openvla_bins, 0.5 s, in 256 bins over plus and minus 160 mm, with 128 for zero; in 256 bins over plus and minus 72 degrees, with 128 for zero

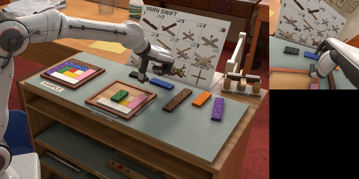R 77 -45 1307, -1 78 62, 79 -38 48, 30, tips 23 30 157, 23 102 159, 9 62 105, -14 57 94, -30 55 84. Base. Camera 1563, 1 -85 -52

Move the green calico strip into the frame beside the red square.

97 139 105 124 164 150 57 128 128 128 128 128 128 128 128 128 128 128 128 128 128 128 128 128 128
